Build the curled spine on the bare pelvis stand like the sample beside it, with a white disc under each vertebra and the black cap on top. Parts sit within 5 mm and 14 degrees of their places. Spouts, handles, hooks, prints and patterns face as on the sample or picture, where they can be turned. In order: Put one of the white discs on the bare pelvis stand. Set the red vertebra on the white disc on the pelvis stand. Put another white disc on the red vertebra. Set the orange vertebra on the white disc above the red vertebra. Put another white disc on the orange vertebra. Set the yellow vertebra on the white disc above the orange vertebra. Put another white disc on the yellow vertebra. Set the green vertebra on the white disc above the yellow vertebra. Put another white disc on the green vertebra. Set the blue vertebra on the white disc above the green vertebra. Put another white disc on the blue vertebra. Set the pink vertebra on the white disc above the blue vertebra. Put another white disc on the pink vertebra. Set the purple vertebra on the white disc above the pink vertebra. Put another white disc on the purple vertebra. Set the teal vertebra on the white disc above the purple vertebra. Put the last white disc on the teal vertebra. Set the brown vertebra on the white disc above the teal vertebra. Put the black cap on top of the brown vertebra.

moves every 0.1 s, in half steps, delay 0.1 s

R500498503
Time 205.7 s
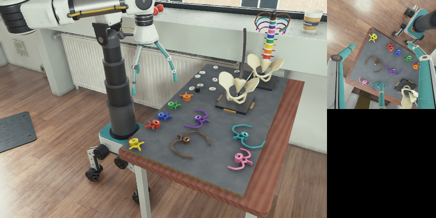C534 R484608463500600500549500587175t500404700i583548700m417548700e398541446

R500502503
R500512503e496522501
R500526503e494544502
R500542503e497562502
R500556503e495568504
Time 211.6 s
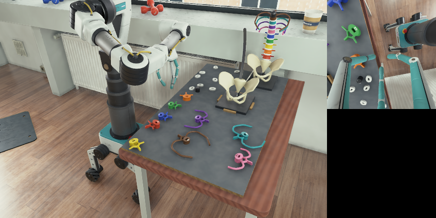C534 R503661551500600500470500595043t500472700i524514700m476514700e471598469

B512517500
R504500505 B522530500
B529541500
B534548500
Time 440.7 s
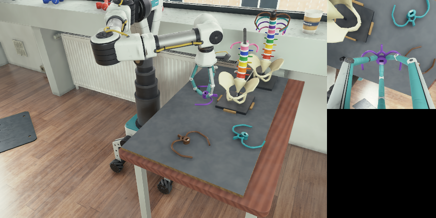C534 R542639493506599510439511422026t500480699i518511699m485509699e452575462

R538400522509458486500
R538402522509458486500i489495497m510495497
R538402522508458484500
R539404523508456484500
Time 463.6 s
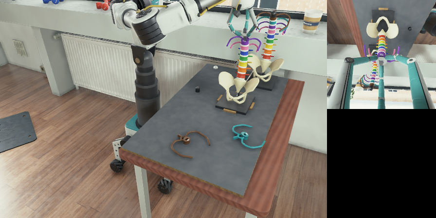C534 R583588524524588540444479580027t500480699i517510699m482510700e489561469

R506524518489500505500
R504518512492500503500
R500508507
hold
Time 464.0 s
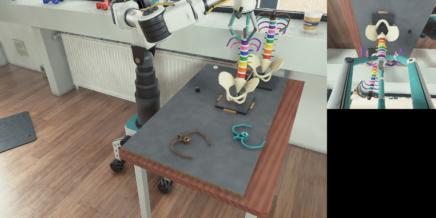C534 R585593526521592534445483582027t500480699i517510699m483510700e493560471

hold
hold
Rt500501500i498499500m502499500
R499500506t500499500i499500500m500500501
Ri501501500m499500500
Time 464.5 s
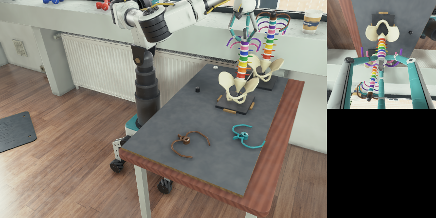C534 R585594526521592533445483582028t500480699i517510699m482510700e493560471

Rt500499500i502501500m499501500
R500498503t500498500i503501500m498501499
Rt500497500i503502500m498502500
Rm497502500
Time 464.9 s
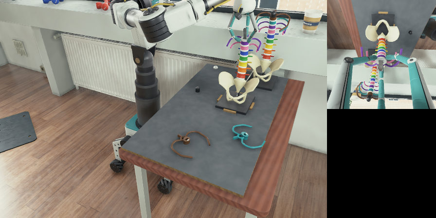C534 R585594527521592533445483582032t500477699i519511699m480511700e493560471

Rm498501500
Rt500499500i501500500
Ri501500500
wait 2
R497488500
R495478494
R500474483497496500500
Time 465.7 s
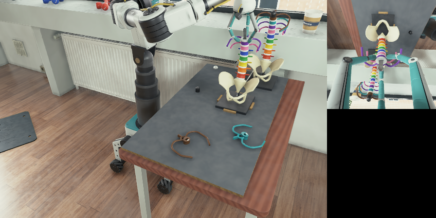C534 R585594526521592533445483582037t500475699i522512699m478512700e493560471

R506482471494492499500
R518502457492482499500
R525524442487476499500
R527548428483468497500
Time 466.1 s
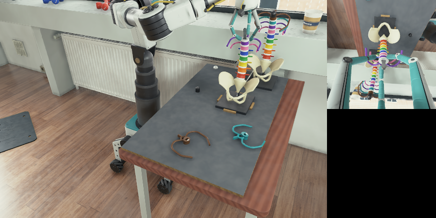C534 R585591522520593532441485580038t500475699i522512699m478512700e494558472

R521564420482462496500
R512576415480458497500
R503580416480456497500
R497584418480454497500
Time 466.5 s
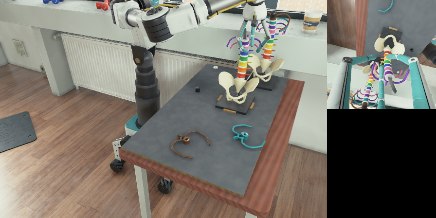C534 R589601508515595527426493567038t500475699i522512699m478512700e496561473

R491586420480454497500
R485586422480454497500
R483588423480456497500
R483588426482454499500
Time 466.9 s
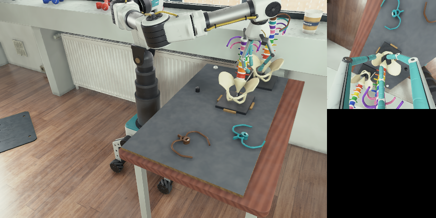C534 R588616493510598520411500545038t500475699i522512699m478512700e494566471

R482590424483454500500
R480590425483454500500
R478592427486454501500
R478592427486454501500
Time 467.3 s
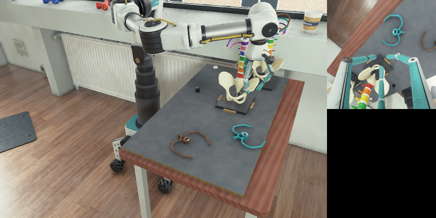C534 R585632479506599512402503519038t500475699i522512699m478512700e491571470

R476594426485454503500
R476592431485456503500
R479586438487462502500
R485576452490470503500
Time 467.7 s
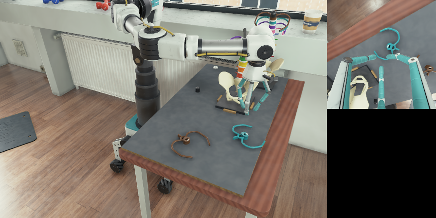C534 R581648466502600505400502492038t500475699i522512699m478512700e490576470

R487566465492478503500
R493548480494486502500
R496532491497492500500
R497514500
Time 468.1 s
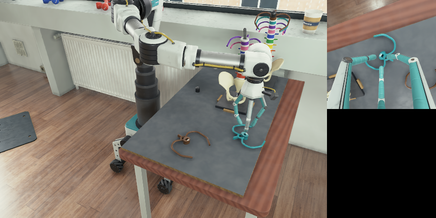C534 R578661458500600501403500477038t500475699i522512699m478512700e490580470

R498504501
hold
hold
R500502503
R501508502500498500500
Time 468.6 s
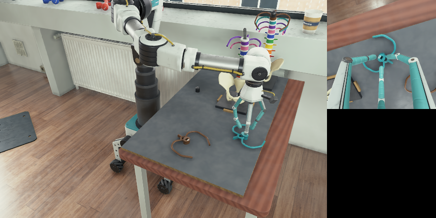C534 R578663457500600500403500475038t500475699i522512699m478512700e489581470

R501518502
R501526502
R500530503
R500526503
